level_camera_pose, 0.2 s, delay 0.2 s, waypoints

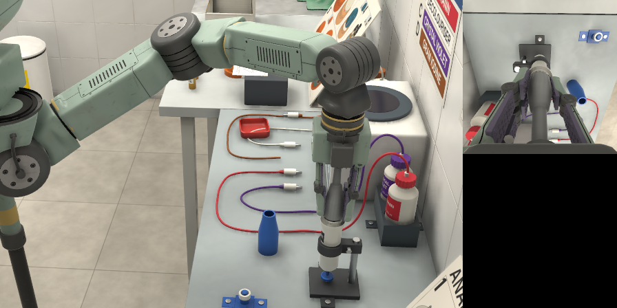R 164 649 879, 0 100 0, -100 0 7, 28. Base. Camera 824, 0 53 85, 100 0 0
R541662470500600500400500507028 B500500500

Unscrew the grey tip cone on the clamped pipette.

R541662470500600500410500456014
